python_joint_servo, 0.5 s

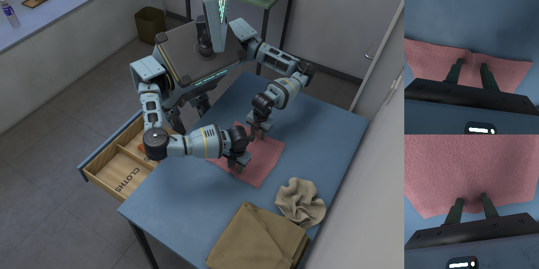R joints 124 30 -93 98 -90 87 -43, 523 -119 816, 0 0 -100, 93 37 0, 42. L joints 115 28 -83 114 83 -95 16, 441 78 816, 1 0 -100, 94 35 1, 41. Torso joints 307. Base. Camera 1080 -635 1962, -53 34 -77, 56 83 -3
right.servo_j([2.156, 0.523, -1.621, 1.717, -1.577, 1.526, -0.752])
right.gripper.move(0.042)
left.servo_j([2.001, 0.488, -1.451, 1.993, 1.453, -1.663, 0.282])
left.gripper.move(0.041)
torso.move(0.307)
base.move(0.000, 0.000, 0.000)

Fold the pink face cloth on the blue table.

right.servo_j([2.149, 0.522, -1.621, 1.709, -1.574, 1.523, -0.759])
right.gripper.move(0.027)
left.servo_j([1.996, 0.490, -1.454, 1.992, 1.446, -1.658, 0.278])
left.gripper.move(0.027)
